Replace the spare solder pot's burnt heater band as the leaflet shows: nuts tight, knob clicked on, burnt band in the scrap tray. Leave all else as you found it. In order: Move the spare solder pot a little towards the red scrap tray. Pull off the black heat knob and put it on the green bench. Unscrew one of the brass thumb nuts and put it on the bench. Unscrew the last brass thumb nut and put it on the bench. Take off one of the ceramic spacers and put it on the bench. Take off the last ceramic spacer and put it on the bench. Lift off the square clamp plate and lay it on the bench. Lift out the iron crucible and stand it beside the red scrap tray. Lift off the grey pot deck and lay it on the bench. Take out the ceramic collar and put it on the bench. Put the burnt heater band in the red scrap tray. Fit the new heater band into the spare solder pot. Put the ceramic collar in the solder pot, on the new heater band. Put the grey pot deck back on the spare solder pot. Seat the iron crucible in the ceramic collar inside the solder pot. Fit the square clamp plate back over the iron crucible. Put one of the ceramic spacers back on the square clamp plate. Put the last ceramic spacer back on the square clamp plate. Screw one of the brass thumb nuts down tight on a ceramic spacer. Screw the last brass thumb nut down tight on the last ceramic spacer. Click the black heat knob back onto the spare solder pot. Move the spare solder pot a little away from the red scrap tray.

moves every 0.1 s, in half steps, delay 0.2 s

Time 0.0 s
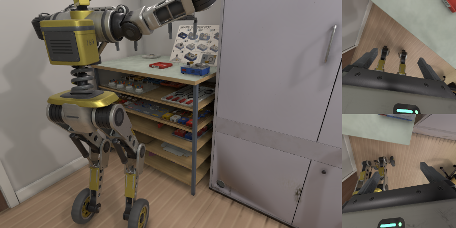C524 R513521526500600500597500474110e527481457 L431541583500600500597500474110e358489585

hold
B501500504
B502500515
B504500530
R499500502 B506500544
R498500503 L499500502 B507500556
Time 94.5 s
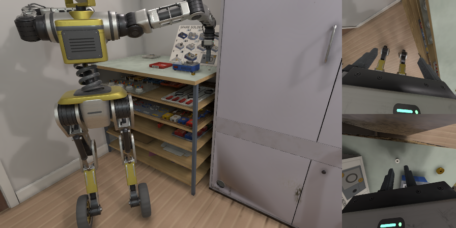C524 R556558590500600500472500404028e527488527 L378541593500600500597500526110e315489558

R395474500499470502500
R390492499499470502500
R392504501500470500500
R406518502500470503500
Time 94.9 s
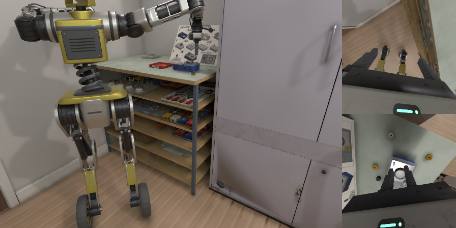C524 R536550590501600500494500400028e526482521 L378541593500600500597500526110e315489558

R428526501500472503500
R459520500
R486508499500494500500
hold
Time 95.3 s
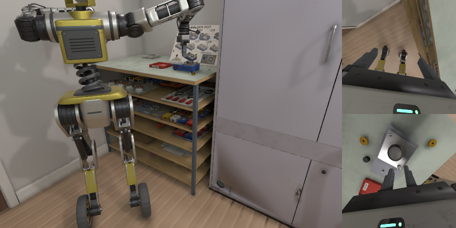C524 R518554590500600500515500401028e525481521 L378541593500600500597500526110e315489558

hold
R500518500
R497534500499498502500e505514504
R497540500
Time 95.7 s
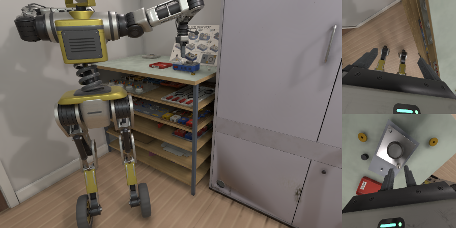C524 R517554590500600500516500401028e526481521 L378541593500600500597500526110e315489558

R500534500
R501520498
R500506500
hold
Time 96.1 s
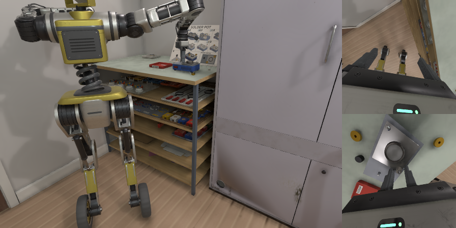C524 R517561590500600499517499401028e526484523 L378541593500600500597500526110e315489558

R500500500
R500500500501500498472
hold
R500500500500500500500
hold
R500498500
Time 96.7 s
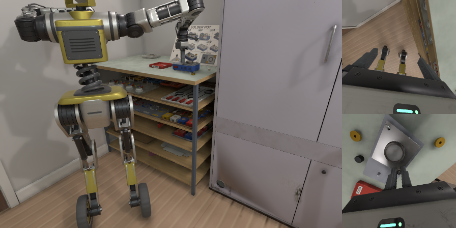C524 R517562590500600500517500401014e526483523 L378541593500600500597500526110e315489558

R500482500
R500466500
R500458500
R500460500
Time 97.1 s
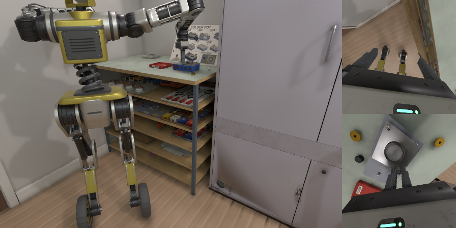C524 R517561590500600500517500401014e526483522 L378541593500600500597500526110e315489558

R500474500
hold
hold
hold
